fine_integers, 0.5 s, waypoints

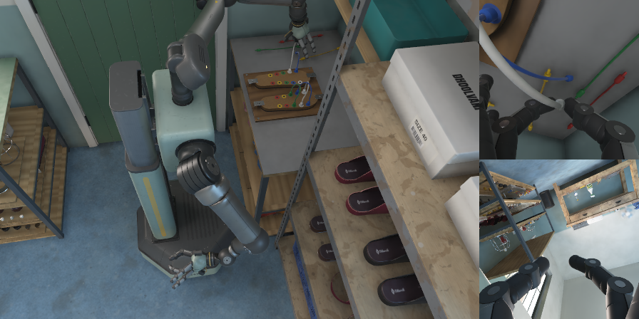R -78 -310 483, -99 9 -7, -11 -95 30, 22, tips 0 -21 145, 23 103 129, 0 19 147, -23 103 129. L 627 508 889, 24 19 -95, -46 88 6, 6, tips 0 14 143, 23 -81 144, 0 -10 144, -23 -81 144. Base. Camera 48 -843 2089, 13 52 -84, 98 -18 4
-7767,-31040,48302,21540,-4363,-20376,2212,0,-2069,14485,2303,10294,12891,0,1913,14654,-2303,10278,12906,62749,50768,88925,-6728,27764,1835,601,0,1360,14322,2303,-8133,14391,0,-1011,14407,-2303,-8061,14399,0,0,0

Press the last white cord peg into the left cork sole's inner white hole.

-7776,-31022,48300,21552,-4359,-20372,2212,0,-2084,14481,2303,10292,12904,0,1924,14648,-2303,10278,12921,63404,45716,93602,3670,28235,3005,0,0,-938,13085,2303,-8060,14434,0,2289,12240,-2303,-7775,14500,2,0,1
